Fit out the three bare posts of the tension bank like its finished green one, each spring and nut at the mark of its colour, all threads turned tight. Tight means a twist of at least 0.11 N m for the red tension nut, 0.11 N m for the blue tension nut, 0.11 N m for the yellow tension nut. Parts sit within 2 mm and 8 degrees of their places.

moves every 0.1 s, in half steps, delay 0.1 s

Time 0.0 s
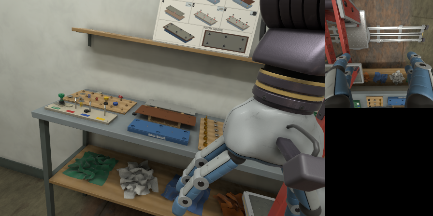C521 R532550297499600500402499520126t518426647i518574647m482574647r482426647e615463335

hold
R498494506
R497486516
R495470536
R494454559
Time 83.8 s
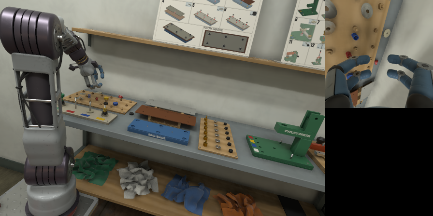C521 R427574499535576555498441581035t518475630i518526630m482526630r482475631e425514373

R492500546542558560500
R492502544541558562500
R492500544538556565500
R492502544537554567500
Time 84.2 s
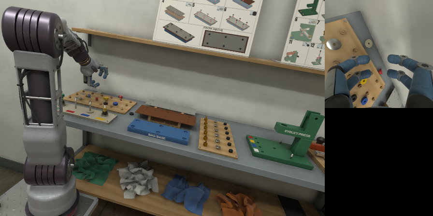C521 R425574510527571565560435546035t518475630i518526630m482526630r482475631e424514378

R492510546536554566500
R492522544535554568500
R495540542533550567500
R496552539530546564500
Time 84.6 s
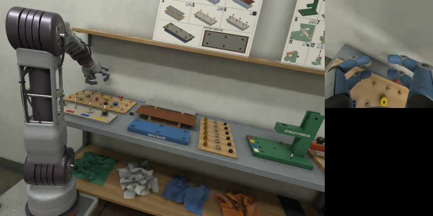C521 R423576518521567571592462509035t518475630i518526630m482526630r482475631e423513382

R495550530522534549500
R496534520514522534500
R498516508507510517500
hold
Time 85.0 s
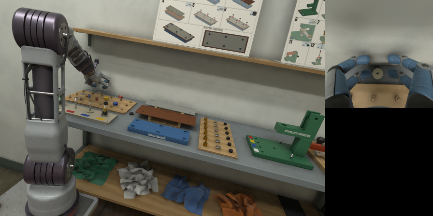C521 R422585524516562577598497482035t518475630i518526630m482526630r482475631e422513388

R500500500
hold
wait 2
R500510500
R500522500
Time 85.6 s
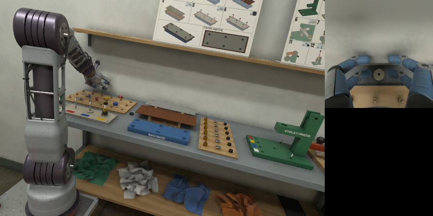C521 R422586525516561577598500480035t518475630i518526630m482526630r482475631e422513389

R500530500
R500526500
R500520500
R500514500
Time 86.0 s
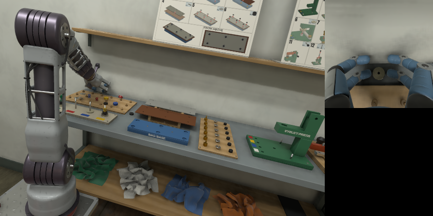C521 R422591525516561577598500480035t518475630i518526630m482526630r482475631e422513391

hold
hold
hold
R500500500t500502500i500497500m500497500r500503500
R500502500t500504500i500495500m500495500r500505500
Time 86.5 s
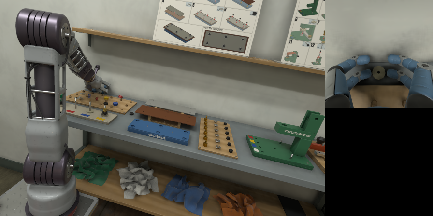C521 R422592525516562577598500480034t518475630i518526630m482526630r482475631e422513391

Rr500505500
Rt500503500i500495500m500495500r500505500
Rt500502500i500496500m500496500r500504500
Rt500502500
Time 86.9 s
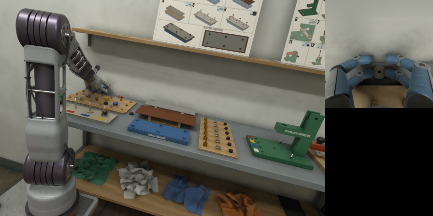C521 R422593525516562577598500480025t518479630i518520630m482520630r482480631e422513392

R500498500t500503500m500501500r500500499
Rt500499500i500498500m500497499r500503499
R500498500t500501499i500496498m500494497r500506497
R500496500i500496498
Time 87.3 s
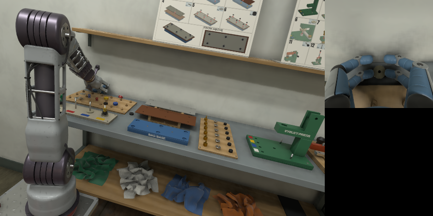C521 R422592525516562577598500480021t518480630i518517630m482521631r482481630e422513391

R500492500t500503499i500495498m500493498r500507498
R499486497i500497499
R499478485496494501500
R498468468492486499500m500493497r500507497
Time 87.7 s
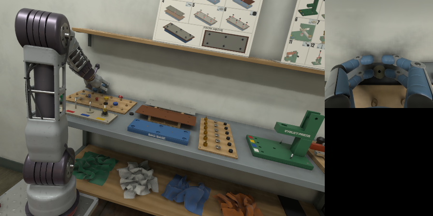C521 R421590524515562577598500481014t518483629i518513628m482520631r482481631e422513391

R496462455490480499500t500500501i500505502m500497499r500502499
R493462449490476499500m500496499
R493464449490474499500r500503499
R493464449490474499500i500502501m500495499
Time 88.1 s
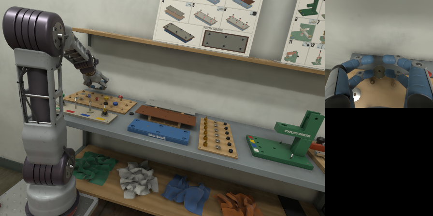C521 R421582514504567574600498497018t518483630i518517630m482520631r482481631e423514377

R493464443489470501500
R492466428489462501500m500495498r500504499
R491466417489456501500
R489476404493450502500m500495497r500505498
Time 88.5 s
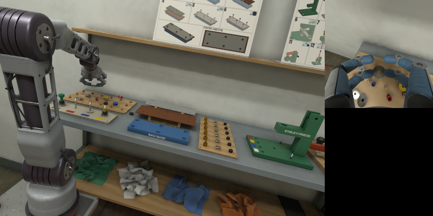C521 R419576502490572569599498517018t518483630i518517630m482519632r482480632e422515368

R488488393494442504500m500494497
R488498381498436506500r500506497
R489500377503434509500m500494497
R487502376509436511500r500507496
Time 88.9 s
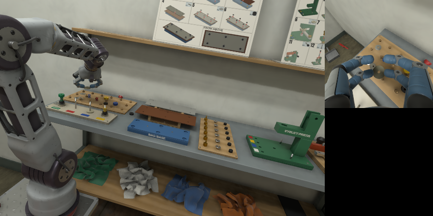C521 R416574479462572558584501554018t518483630i518517630m482519631r482480632e414518354

R488504381513440513500
R490508400513450513500m500493496r500508496
R494516429511464510500
R496518459506478506500m500492496r500508496
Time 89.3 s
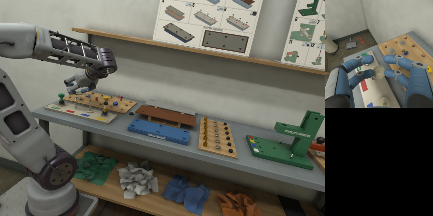C521 R413574457437563545558500581018t518483630i518517630m482519631r482480631e400521352

hold
R499504496497496501500r500509496
R501502498m500491495
Rr500510495
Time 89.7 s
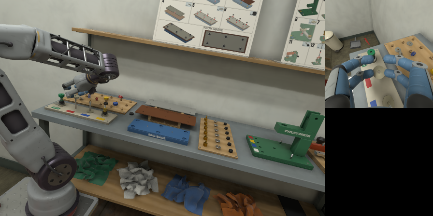C521 R413576453433561542552500585018t518483630i518517630m482519631r482480631e398521354

hold
Rm500490495
Rr500511495
R503502499
R503504497m500489495
R503506499r500512494
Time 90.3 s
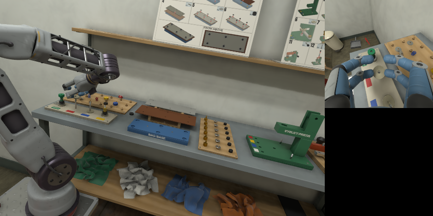C521 R413577453433561541553500585018t518483630i518517630m482519631r482480631e397521354

R500508500
R500510500m500488494
R500512500r500513494
R500514500
